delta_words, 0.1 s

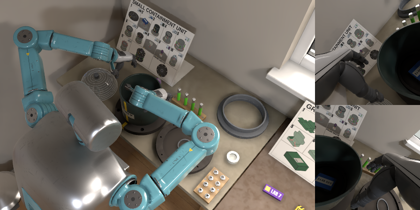R -5 1120 789, -11 98 15, 81 0 58, 90, tips 15 -6 125, 21 99 125, 4 99 125. L -144 1096 960, -4 100 6, -74 1 -67, 86, tips 15 3 124, 21 -97 125, 4 -97 125. Base. Camera 2050, 0 82 57, 100 0 0

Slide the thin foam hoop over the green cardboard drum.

R right 18 up 16 away 2 tipaway 1 ccw 1 close 8t500504500i500495500m500495500 L up 17 tipaway 0 close 15t500492501i500504501m500503501 B500500500
